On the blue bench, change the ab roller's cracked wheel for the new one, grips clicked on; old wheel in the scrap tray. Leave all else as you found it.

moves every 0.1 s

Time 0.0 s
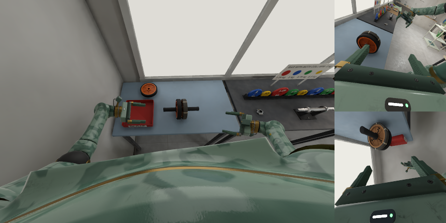C561 R585652319415540536468515407110e605593244 L466640327596527510513488402110e419600254 E492561

hold
B500497500
B502490499
R501500500 B503481497
B505471495
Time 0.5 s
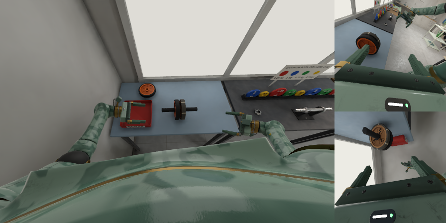C561 R586652319416540536468516407110e604593244 L466640327596527510513488402110e419600254 E492561

B506463495
L503499500 B507457494
B508454493
B508452493
B508451493
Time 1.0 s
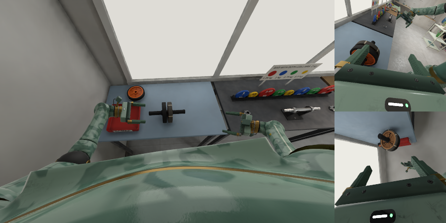C561 R585652319415540536468515407110e602593244 L466640327596527510513488402110e417600253 E492561

B507454494
B507458494
B506465495
B504473496
B503483497
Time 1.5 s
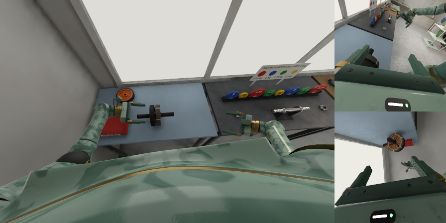C561 R585653319415539536468515407110e603593244 L465640327596527510513488402110e417600253 E492561

B501492499
hold
hold
hold
hold
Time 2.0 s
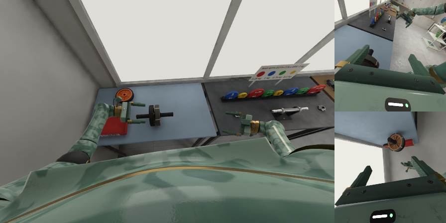C561 R585652319415540536468516407110e605593244 L466640327596527510513488402110e419600254 E492561

hold
E506493
E523471
E546442
E563421
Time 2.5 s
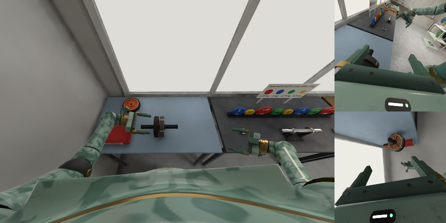C553 R594655307420540545458516411110e606596230 L476643328596527499503488401110e422602260 E498553

E565420
E548441
hold
hold
hold
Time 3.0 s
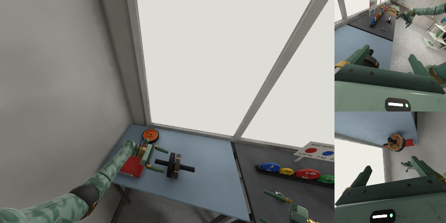C539 R608661282430540560441516421110e604602205 L497648326594527480483488402110e430608271 E510538

hold
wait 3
L500500499501501500500
L502502498504503501500
L505506496509506503500
L508509493514510505500e502498503
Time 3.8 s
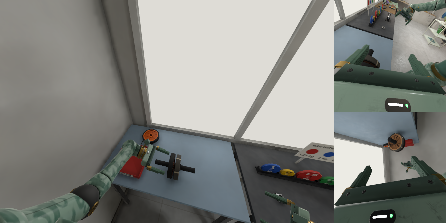C538 R608661282430540560441516421110e604602204 L498650325593530477478494403110e431608271 E510538

L509513490520514507500e501498505
L509517488525519508500e502497506
L509519488530524508500e504497507
L508521488534529508500e504496509
L506524488537534508500e504495509
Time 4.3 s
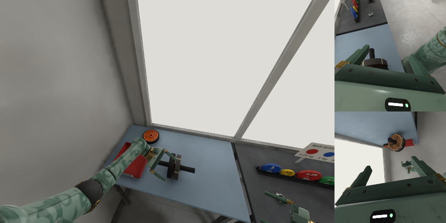C538 R608661282430540560441515421110e604602204 L503659319575557466443531424110e432606275 E510538

L503524491539540508500e505494510
L500524494541545508500e506494510
L497523498542551507500e505494510
L495521502541556508500e505494511
L494518506539560509500e505494511
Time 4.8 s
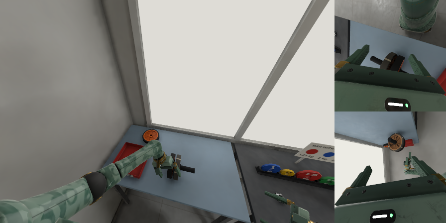C538 R608661282430540560441516421110e603602204 L502672317535590474413542526110e435603280 E510538

L495514511537563510500e505493511
L496510514535565512500e505493510
L498505516533567514500e504493510
L501501516530567516500e503493509
L503499515527565517500e503493509
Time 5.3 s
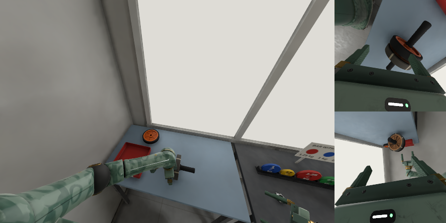C538 R608661282430540560441515421110e603602204 L500677325503599515500485599110e437600286 E510538

L506496513525562519500
L508495510524558520500
L510494506521554520500
L510494503519549520500e501495506
L509494501518543519500e500496504
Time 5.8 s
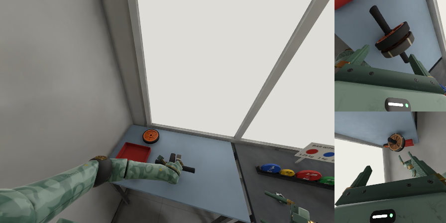C538 R608661282430540560441515421110e603602204 L504674330504586552590474536110e438596290 E510538

L508495499516537517500e500497504
L507495498513531514500e500496504
L506497497510524512500e500497503
L505498498507517509500e500498502
L503499498505510505500
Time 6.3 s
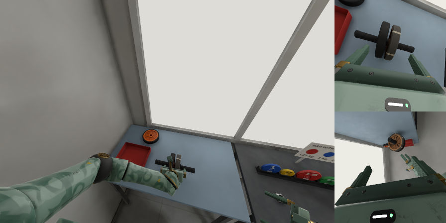C538 R608661282430540560441515421110e604602204 L508672330514575564598498482110e438594292 E510538

L501499499502504502500
hold
hold
hold
hold
R498501501501499498500
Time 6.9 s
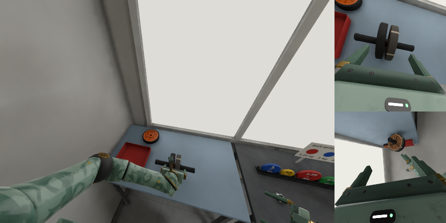C538 R608661282430540560441515421110e603602204 L508672330515574565598500478110e438594292 E510538

R496503503503498496500
R493505506506496494500e498501505
R490507508508494492500e499501506
R488509510510492489500e498503507
R486511512512491487500e496504507
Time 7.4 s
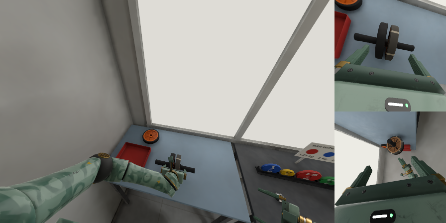C538 R603665286430542558453535419110e602603207 L508672330515574565598500478110e438594292 E510538

R484512514514490484500e496504509
R481513515515488482500e495504510
R479514517517486480500e495505512
R477515519519484479500e494505513
R476515520521482477500e494505514
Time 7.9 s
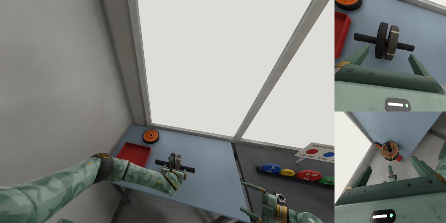C538 R592673295431547555491570429110e600605213 L508672330515574565598500478110e438594292 E510538

R474515520523481475500e493505514
R473514521525479473500e493504514
R473513522526477472500e493504516
R472512522526476472500e493504517
R472512523527475471500e492503517
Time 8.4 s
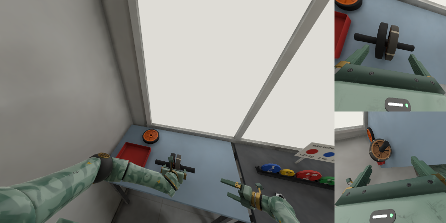C538 R577680306434554551551583477110e595608221 L508672330515574565598500478110e438594292 E510538

R472510522528474471500e493502517
R472508522528473471500e493502517
R473506522528473471500e493502516
R474505522528473471500e492501516
R475503521527473472500e493500516
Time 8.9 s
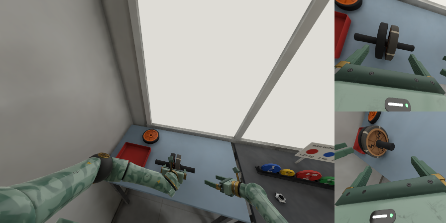C538 R563684318439561550579540547110e591609231 L508672330514574565598500478110e438594292 E510538

R477501520526474473500e493500515
R478500519525475474500e493500514
R480499517524476475500e494499513
R482498516522478477500e495499512
R483498514520480479500e495499511
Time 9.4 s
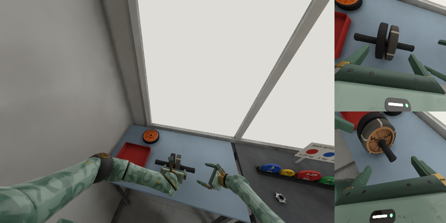C538 R552684327444564552553479582110e587609238 L508672330515574565598500478110e438594292 E510538

R485497513518482482500e495499510
R487497511516484484500e496499509
R489497509513487487500e497499508
R492497507510490489500
R494498505507493492500
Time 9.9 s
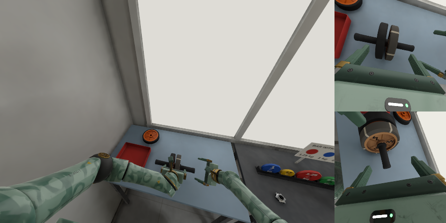C538 R546683333447564555523448583110e585608242 L508672330515574565598500478110e438594292 E510538

R496499503504495495500
R498499501502498498500
hold
hold
R501500500500500500460 L500499499500501500500
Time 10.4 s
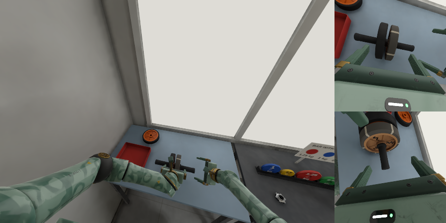C538 R545682333447564555519445582110e585608243 L508672330515574565598500478110e438594292 E510538

R501500500500500500460
R500500500500500500464
hold
hold
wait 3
R500502499 L500502500e498506496
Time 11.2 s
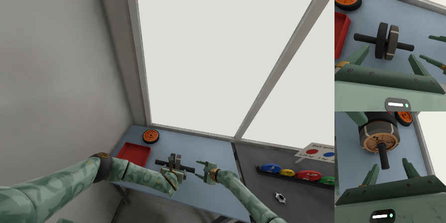C538 R545683333447564555519445582065e585608243 L508672329515575565597500477110e438594292 E510538

R500508499e496512498 L500508500501500500500e494520489
R500517500e492521497 L500516500e492532484
R499523500e491526498 L499522501e493536483
R500523500e493525499 L499523501e495536483
R500520500e496523498 L500520501e495533484
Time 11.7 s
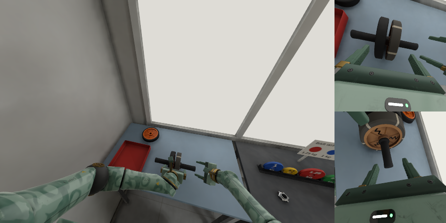C538 R545683333447564555519446582065e581610242 L508673329515574565597500477110e436601284 E510538

R500513500e498519497 L500512500e495527486
Re498509498 Le497516489
hold
hold
hold
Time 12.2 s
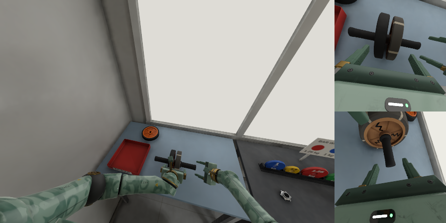C538 R545682333447564555519445582065e581610241 L508672329515574565597500477110e434604279 E510538

hold
hold
hold
Re502503498 Le499503500
R500499500
Re505507496 Le497506501
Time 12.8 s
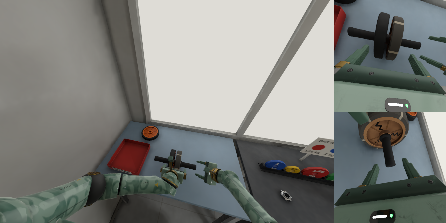C538 R545682333447564555519445582065e581610240 L508671329515574565597500477110e434604279 E510538

Re506509496 L500499500e497508502
R499500499e507511495 Le496510502
Re507510495 L500498501e496510502
R500499499e508511495 Le496511502
Re508513495 Le496512502
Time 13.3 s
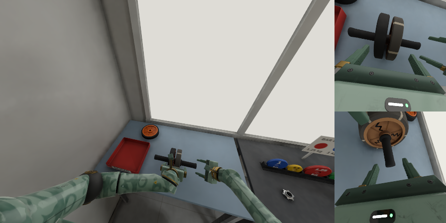C538 R545676333447565555518445582065e585610238 L508666329515575565597500477110e432603280 E510538

Re508514495 Le496514502
Re508515495 Le496515502
Re509516496 L499499500e496516502
R499499500e509517496 Le496517503
Re509518496 Le496519503
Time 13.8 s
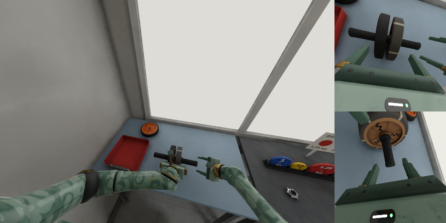C538 R545668332447565555519445582065e589610235 L508657328515575565597500477110e429603281 E510538

Re509519496 L500499500501499500500e497520503
R500499499e508519496 Le498520503
Re508518497 Le498520503
Re508518498 L499500501e498520502
R499499500e507518499 L499500501e498520503
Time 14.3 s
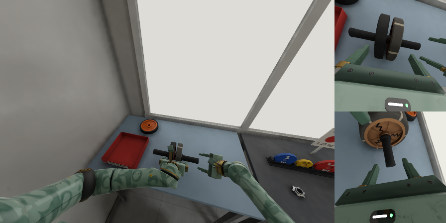C538 R545655331447565555519446582065e593607232 L508645327515574565597500477110e428601281 E510538

Re507518500 Le499520503
Re507518500 L500499500e500521503
Re508518501 Le501522502
Re508518501 Le502522502
Re507518502 L500500500e503522503
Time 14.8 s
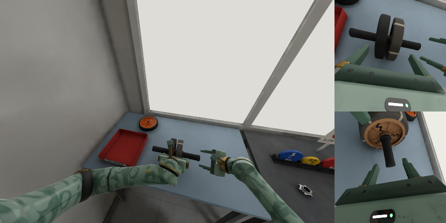C538 R544644329447565555519445582065e597606230 L508634325515574565597500477110e428601281 E510538

R499500499e507518502 Le503522503
Re507518503 Le504523502
Re507518503 L499500500e505523502
Re507517504 Le506523502
Re507517505 Le507523502
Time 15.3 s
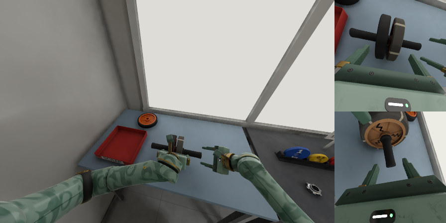C538 R544633327447565555519445582065e600604230 L507622323515574565597500477110e429602280 E510538

Re507517505 Le509524502
Re507517505 Le510524501
R500500500e507517506 L500500500e511525501
Re507517506 L499500500500499500500e512526500
Re507517507 Le514526499
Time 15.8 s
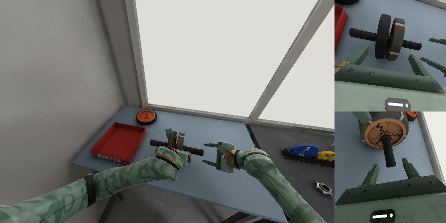C538 R544622324447565555519445582065e603602230 L507611320515574565597500477110e434604278 E510538

Re506514507 L500500500e514523499
R499500499e505511506 Le512519498
Re505509505 Le511516498
Re504509504 L499501500e510515498
Re503508504 L499501500e509513497
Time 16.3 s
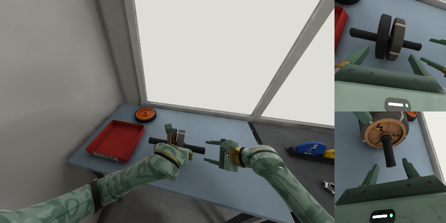C538 R543613321447565555519445582065e605600231 L506603318515574565597500477110e440606274 E510538

R500501500e503506503 Le508511497
R500501500e502505502
Re501504502
L500501500
hold
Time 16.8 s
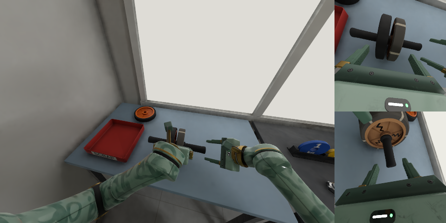C538 R543610320447565555519445582065e606599231 L506600317515574565597500477110e443607272 E510538

hold
hold
R490509507500500501500 L500510510
R481518514 L500520520500499500500
R478523518500499501500 L500525524
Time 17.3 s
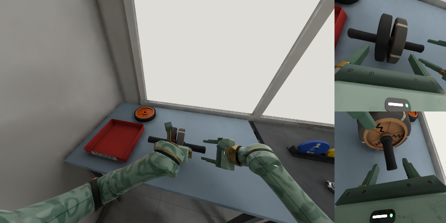C538 R539614323446564555519446582065e602601233 L506604321514574566598500478110e438604276 E510538

R481521518 L502523522
R487514512 L503516515
R493508506500500500460 L502509508500500499466
R497504502500500500460 L501505503
R499501501500500500460 L500502501500500500500
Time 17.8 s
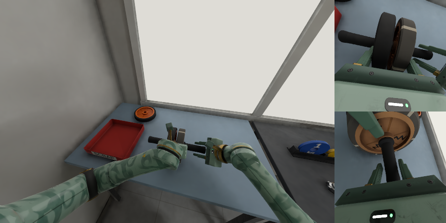C538 R533621329446564554518446582032e596604237 L507612328514574566598500479076e433601281 E510538

R500500500500500500468
L500500500
hold
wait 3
R504500499
R508500498
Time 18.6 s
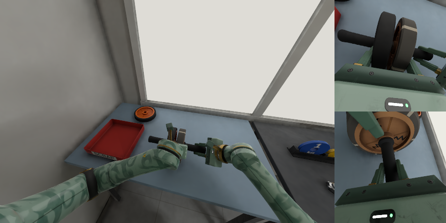C538 R533621329445564554518446582031e596604237 L507612328515574565598500479077e433601281 E510538

R512500497
R518500496e510498492
R529500494e517495487
R533501492
R537501491
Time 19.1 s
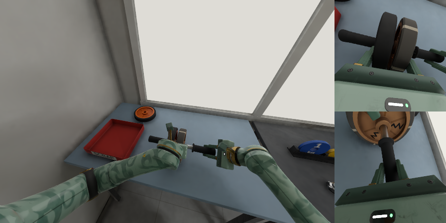C538 R546621326446564555518446582031e603601232 L507612328514574565598500479076e433601281 E510538

R536501491
R529500493
R519500495
R509499498
hold
